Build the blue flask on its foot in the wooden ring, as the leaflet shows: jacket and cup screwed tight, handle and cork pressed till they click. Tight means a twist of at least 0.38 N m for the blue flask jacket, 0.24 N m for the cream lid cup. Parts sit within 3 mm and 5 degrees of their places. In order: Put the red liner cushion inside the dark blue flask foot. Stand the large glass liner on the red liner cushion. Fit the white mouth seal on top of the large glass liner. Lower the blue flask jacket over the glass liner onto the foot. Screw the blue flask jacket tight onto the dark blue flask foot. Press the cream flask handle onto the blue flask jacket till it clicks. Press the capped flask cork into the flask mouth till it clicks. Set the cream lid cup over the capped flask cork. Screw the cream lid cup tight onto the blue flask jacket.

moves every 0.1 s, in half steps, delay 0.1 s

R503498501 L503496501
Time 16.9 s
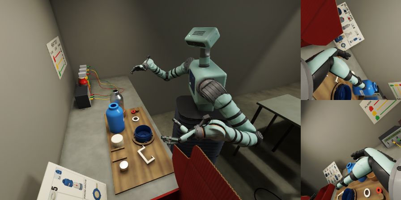C532 R478591492512499401401509488081t513490603i518589604m503590605e545635571 L520609359419492557555458572081t513510603i518411604m503411605e633635370

L503478501
L503448501e511448459
L503424498e547346429
R503496501e499500498 L503412501e553286432
L501408506e520354458
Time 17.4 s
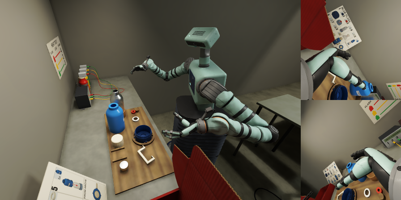C532 R478591492512499401401509487081t513490603i518589604m503590605e545635571 L520595359418493557554458573081t513510603i518411604m503410605e640606358

L500400504e487456473
L500396500e470500471
L503414501e469504474
L504436502e476506479
L504458500e478504485
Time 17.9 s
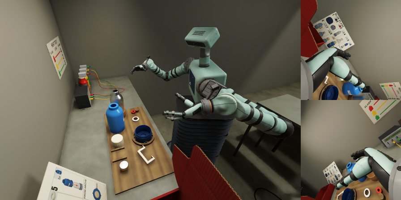C532 R478591492512499401401509488081t513490603i518589604m503590605e545635571 L520572360418493557555458572081t513510603i518411604m503411605e634600351

L504476500e485510490
L504486502
hold
hold
hold
hold
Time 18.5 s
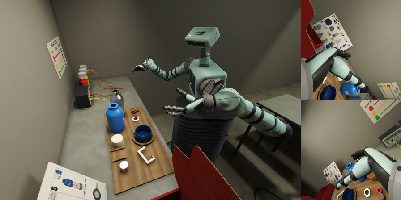C532 R478591492512499401401509488081t513490603i518589604m503590605e545635571 L520569360418492557555458572081t513510603i518411604m503411605e632601350

hold
hold
L505494501
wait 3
B501501503
B502502514
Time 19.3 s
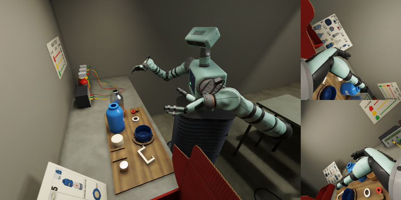C532 R478591492512499401401509487081t513490603i518589604m503590605e544635571 L520569360418492557555458572081t513510603i518411604m503411605e633601350

B505505529
B507508544
B509511556
B511512564
B511512568
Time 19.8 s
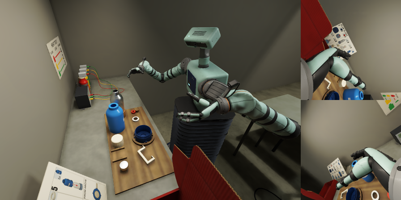C532 R473591473525499403404509475081t513490603i518589604m503590605e529635560 L532568347412492546545458579081t513510603i518411604m503411605e644601351

B510512567
B510511560
B508510550
B506507537
B504504522
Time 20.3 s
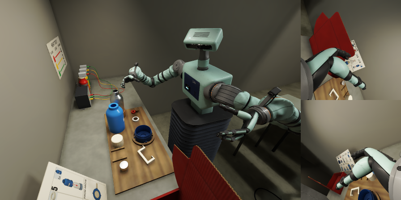C532 R470591434548499412413509452081t513490603i518589604m503590605e502635531 L558569327403492523525458587081t513510603i518411604m503410605e667601359

hold
hold
hold
hold
hold
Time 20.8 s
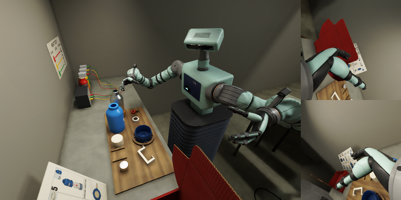C532 R471591431550499414414509450081t513490603i518589604m503590605e501635530 L561568326403492521522458588081t513510603i518411604m503411605e668601360

R516506507513492495500t500502501i500498501m500498500
R533516518527484487500t500507501i500493501m500492500
R547520517538480478500t500511501i500489501m500488500
R555524512548480472500t500512500i500488500m500488500
R554532510555484468500t500512500i500489500m500488500
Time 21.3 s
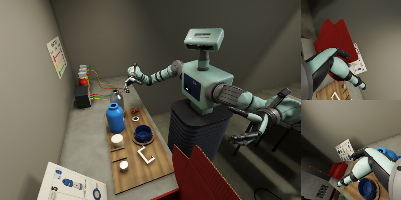C532 R478595433560510421423532445069t513498605i518579606m503580605e497625536 L561568325403492521522458588081t513510603i518411604m503411605e668601360

R549540509561490469500i500495500m500493500
R542546508563498473500t500512500i500493500m500495500
R533552513564504474500t500503500i500499500m500498500
R526556517564508479500t500504500i500498500m500498500e475444485
R518558519564514486500t501518497i500488499m500492499e476448479
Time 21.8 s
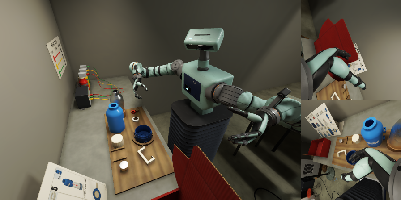C532 R490609436569533435440576475046t513511605i518570606m503570605e489608536 L561569325403492521522458588081t513510603i518411604m503411605e668601360

R509560523563518493500t500499500i500498500m500498500e479448475
R502562527563522498500t500495500
R495562531562526503500m500502500
R487562533559528510500
R477560536556528516500
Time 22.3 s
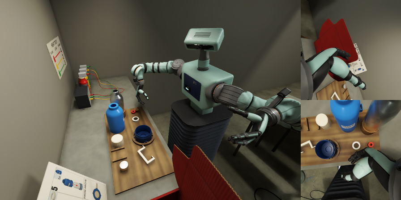C532 R490628444558564450445576534043t513512604i518567606m503568605e484595529 L561569325403492521522458588081t513510603i518411604m503411605e668601360

R470558540553526523500
R464554546549524529500
R457550550548524535500
R451546551545520538500
R447542552542516540500e492466463
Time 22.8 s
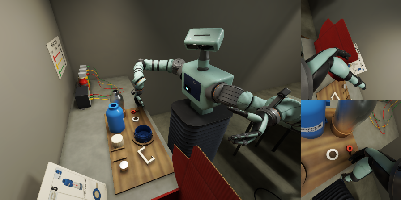C532 R479645457529593477446536576045t513511604i518568606m503568605e482586521 L561569325403492521522458588081t513510603i518411604m503411605e668601360

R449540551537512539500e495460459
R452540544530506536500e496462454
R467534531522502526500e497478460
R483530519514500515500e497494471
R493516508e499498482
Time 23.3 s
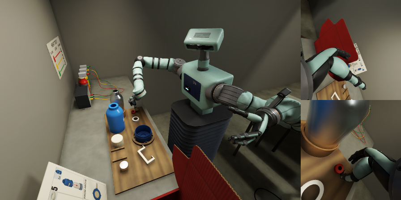C532 R466656468499600504448496585045t513511604i518568606m503568605e481579511 L561569325403492521522458588081t513510603i518411604m503411605e668601360

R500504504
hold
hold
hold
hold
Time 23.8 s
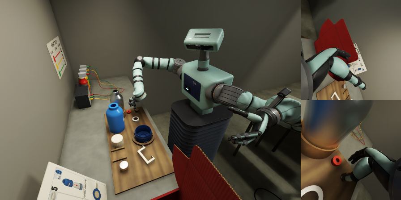C532 R466658469498600505448495585045t513511604i518568606m503568605e481579511 L561569325403492521522458588081t513510603i518411604m503411605e668601360

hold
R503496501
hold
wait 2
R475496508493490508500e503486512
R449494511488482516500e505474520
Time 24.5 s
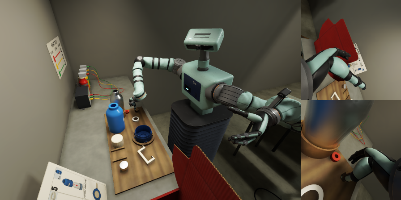C532 R465658469497600504447495585045t513511604i518568606m503568605e481578512 L561569325403492521522458588081t513510603i518411604m503411605e668601360

R447496512488482516500e505478520
R459502510489484513500e503492521
R478502506
hold
hold
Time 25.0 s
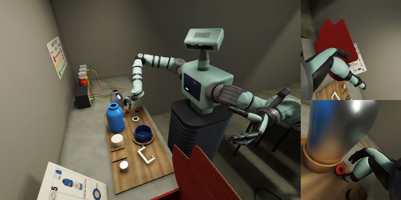C532 R454658471486599495437495577045t513511604i518568606m503568605e482575515 L561569325403492521522458588081t513510603i518411604m503411605e668601360

hold
R497524502501500502500e497506483
R494548501e495522475
R495546499
R496532500
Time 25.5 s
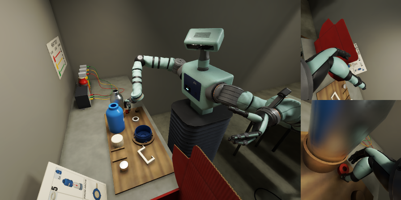C532 R453666470486599496437494577045t513511604i518568606m503568605e481579512 L561569325403492521522458588081t513510603i518411604m503411605e668601360

R499516503
R501504502
hold
hold
Rt500503500i500497500m500498500
Rt500506500i500495500m500495500
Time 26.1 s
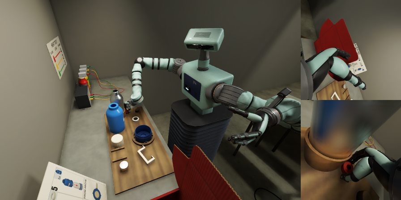C532 R452668470485599496437494577044t513511604i518567606m503567605e481581511 L561569325403492521522458588081t513510603i518411604m503411605e668601360

Ri500495500
Rt500505500i500494500m500495500
Rt500504500i500494500m500496500
Rt500504500i500494500m500496500
Rt500499500i500499499m500496500
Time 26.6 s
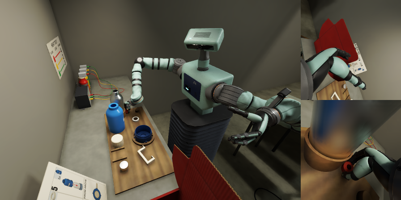C532 R452668470485599496437494577031t513517605i518560606m503561605e481581511 L561569325403492521522458588081t513510603i518411604m503411605e668601360

Rt500501500i500497499m500501500
Rt500506499i500495499m500500499
Rt501511498i500493499m500499499
R501494502t501513498i499492499m500497500
R501480502t501511498m500497500
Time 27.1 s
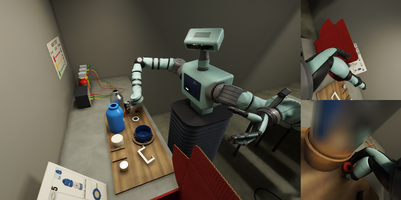C532 R452668470485599496437494577029t513518604i518559606m503560605e481581511 L561569325403492521522458588081t513510603i518411604m503411605e668601360

R504462500t501511498i499491498m500496499
R520450491498496501500
R538446478500492500500
R556446458500488500500
R572450442500486500500
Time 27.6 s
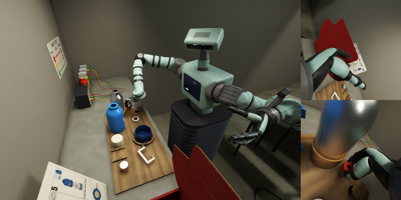C532 R460656465485599494433494574028t513518604i517558606m503559605e482571509 L561568325403492521522458588081t513510603i518411604m503411605e668601360

R576458432500482500500
R573466427502480499500
R568472421502478499500
R562478415499474498500
R553488409499474498500e515504426
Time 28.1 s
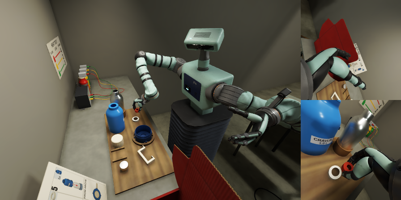C532 R479648443487599492419494559028t513518604i517558606m503559605e484565491 L561569325403492521522458588081t513510603i518411604m503411605e668600360

R546494404500476500500e520514419
R537500400498480501500
R528506398497482499500
R519512401497484499500
R511514412497488499500
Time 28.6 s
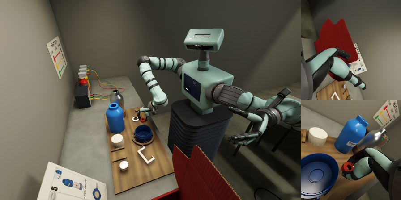C532 R488649415489599490410494543028t513518604i517558606m503559605e492570469 L561569325403492521522458588081t513510603i518411604m503411605e668600360

R506512434498492501500
R503510457498494501500
R502504480
hold
hold
